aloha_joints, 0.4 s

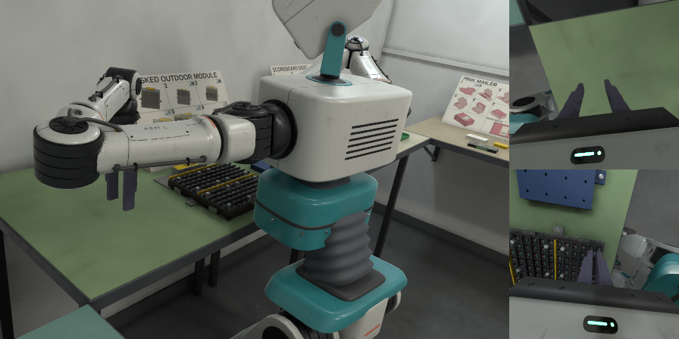R joints 115 33 -114 137 -82 68 0, 278 -115 53, 0 0 -100, -99 -14 0, 8. L joints 82 90 -74 133 96 -96 -38, 300 360 91, 0 0 -100, 99 14 0, 50. Torso joints 287. Base. Camera -501 755 551, 66 -65 -38, -66 -74 13
[1.440, 1.571, -1.289, 2.327, 1.672, -1.679, -0.668, 0.39, 2.015, 0.577, -1.990, 2.394, -1.430, 1.193, 0.000, 0.06, 0.287, 0.000, 0.000, 0.000]

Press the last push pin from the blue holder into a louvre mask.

[1.440, 1.570, -1.289, 2.326, 1.672, -1.680, -0.668, 0.39, 2.001, 0.572, -2.001, 2.393, -1.452, 1.186, 0.007, 0.00, 0.287, 0.000, 0.000, 0.000]
